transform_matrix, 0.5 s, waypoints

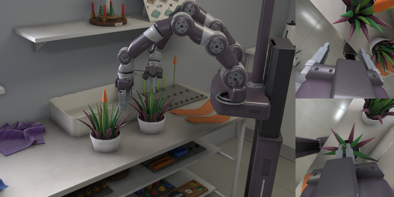R 454 -33 249, -4 50 -86, 100 8 0, 13. L 523 238 283, 0 0 -100, 0 -100 0, 94. Base. Camera 143 1649 922, 18 -90 -39, -98 -20 2
right matrix: -0.074 0.996 -0.042 0.454 0.859 0.085 0.505 -0.033 0.507 0.001 -0.862 0.249; gripper: 0.013
left matrix: 1.000 0.000 -0.003 0.523 0.000 -1.000 0.000 0.238 -0.003 0.000 -1.000 0.283; gripper: 0.094
base: 0.000 0.000 0.000

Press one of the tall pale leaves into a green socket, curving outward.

right matrix: -0.073 0.996 -0.042 0.454 0.859 0.084 0.505 -0.028 0.507 0.001 -0.862 0.232; gripper: 0.000
left matrix: 1.000 0.000 -0.003 0.523 0.000 -1.000 0.001 0.238 -0.003 -0.001 -1.000 0.283
